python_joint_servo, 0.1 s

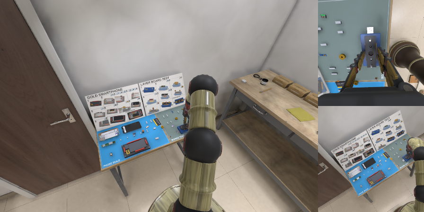R joints 51 44 21 78 -1 35 -123, 455 -524 59, 1 -3 -100, -95 30 -2, 44. Torso joints 346. Camera 40 129 992, 54 -47 -70, -65 -76 0
arm.servo_j([0.886, 0.769, 0.366, 1.358, -0.015, 0.608, -2.140])
arm.gripper.move(0.044)
torso.move(0.346)

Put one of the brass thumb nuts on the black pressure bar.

arm.servo_j([0.866, 0.687, 0.387, 1.425, 0.005, 0.536, -2.030])
arm.gripper.move(0.036)
